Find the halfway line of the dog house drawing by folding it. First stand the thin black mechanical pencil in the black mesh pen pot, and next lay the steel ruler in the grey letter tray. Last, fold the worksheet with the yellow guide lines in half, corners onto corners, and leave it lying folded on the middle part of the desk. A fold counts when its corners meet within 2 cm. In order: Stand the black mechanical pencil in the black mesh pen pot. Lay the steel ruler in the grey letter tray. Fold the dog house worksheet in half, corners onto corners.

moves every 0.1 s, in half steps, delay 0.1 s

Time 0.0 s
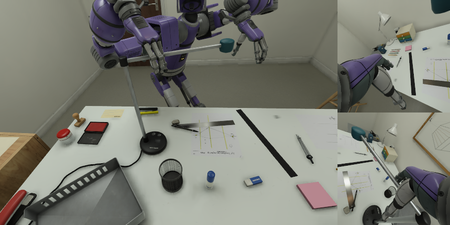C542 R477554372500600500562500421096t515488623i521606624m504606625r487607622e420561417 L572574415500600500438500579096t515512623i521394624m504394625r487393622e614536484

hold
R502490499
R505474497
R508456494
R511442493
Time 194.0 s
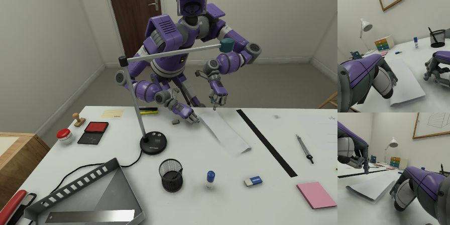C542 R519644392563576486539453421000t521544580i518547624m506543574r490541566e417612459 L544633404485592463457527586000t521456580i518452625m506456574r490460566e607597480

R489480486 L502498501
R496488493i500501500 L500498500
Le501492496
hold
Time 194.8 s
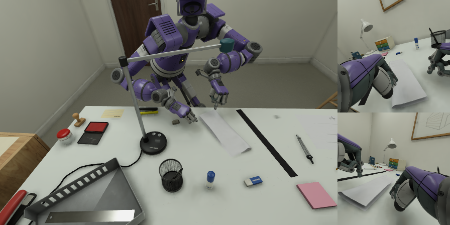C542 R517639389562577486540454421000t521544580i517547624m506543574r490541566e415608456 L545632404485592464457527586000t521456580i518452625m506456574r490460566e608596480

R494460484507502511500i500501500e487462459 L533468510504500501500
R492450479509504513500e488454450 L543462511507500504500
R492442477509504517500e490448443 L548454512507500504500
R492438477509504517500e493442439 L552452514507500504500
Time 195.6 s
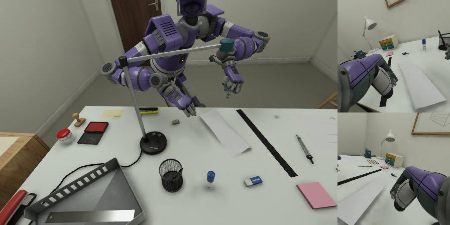C542 R513620382547588493542470415000t521544580i517548624m506543574r490541566e412590437 L561617408482594471456518588000t521456580i518452625m506456574r490460566e620583489

R497488495 L511490503
hold
hold
R500500500
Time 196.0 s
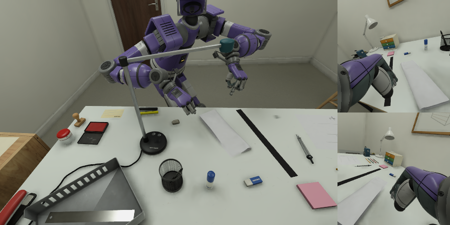C542 R513618381545589494543472414000t521544580i517548624m506543574r490541566e412589436 L563615409481594472456517588000t521456580i518452625m506456574r490460566e621582491

Ri500498500
Rt499501508i499507502m500500504r500499500
Rt498492529i499526505m499505522r499498513
Rt495468542i501544503m498528543r498509538
Rt495449533i503543499m498552543r497546553
Rt496455514i505532495m499551526r498562539
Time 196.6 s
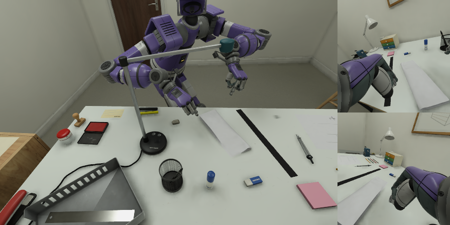C542 R513618381545589493543472414029t518526618i517582629m504558610r489542595e412589436 L563615409481594472456517588000t521456580i518452625m506456574r490460566e621582491

Rt498473500
Rt500489497m500517500r500525500
Rr500512498
Rt500499500
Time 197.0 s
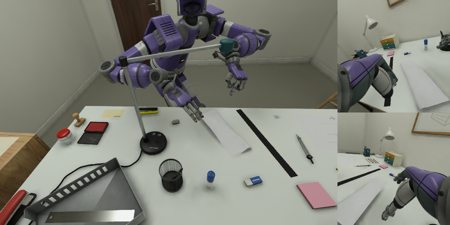C542 R513618381545589493543472414096t515488623i521602626m504603625r487602622e412589436 L563615409481594472456517588000t521456580i518452625m506456574r490460566e621582491

hold
Rr500501500
hold
Lt500500504i499495502m500501502
Lt498504523i499482504m499499516r500502508
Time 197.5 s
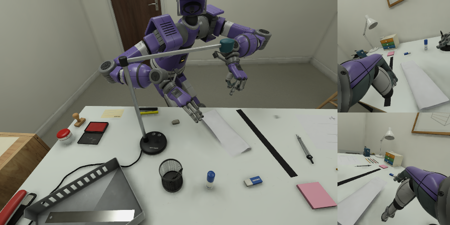C542 R513618381545589493543472414096t515488623i521602625m504606625r487607621e412589436 L563615409481594472456517588000t521456581i517451625m506456575r490460566e621582491

Lt496524540i500461503m498486536r499498529
Lt495548537i502452499m498455546r498469551
Lt496550519i504465497m499441532r498442545
Lt498531504m500453513r499443524
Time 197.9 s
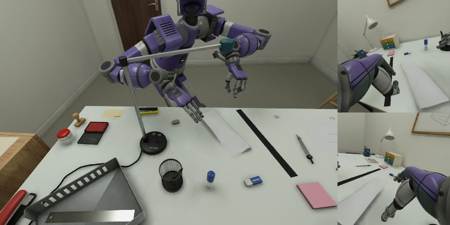C542 R513618381545589493543472414096t515488623i521602625m504606625r487607622e412589436 L563615409481594472456517588054t516489624i518411628m504429621r489446611e621582491

Lt499513498i502488496m500480501r499463504
Lt500505498m500493499r500484498
Lt500503499r500493498
hold
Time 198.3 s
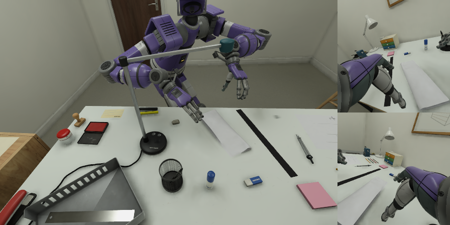C542 R513618381545589493543472414096t515488623i521602625m504606625r487607622e412589436 L563615409481594472456517588096t515511623i520399626m504395625r488395622e621582491

Lm500499500r500498500
hold
hold
hold
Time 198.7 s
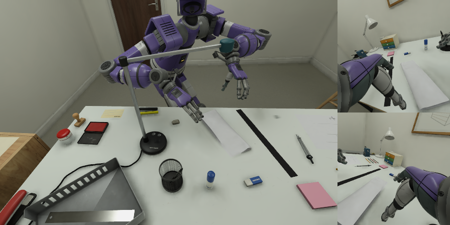C542 R513618381545589493543472414096t515488623i521602626m504606625r487607622e412589436 L563615409481594472456517588096t515512623i520399626m504394625r488393622e621582491

hold
hold
hold
hold
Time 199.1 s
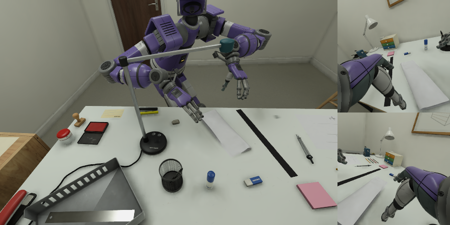C542 R513618381545589493543472414096t515488623i521602625m504606625r487607622e412589436 L563615409481594472456517588096t515512623i520399626m504394625r488393622e621582491

hold
hold
hold
hold
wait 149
done
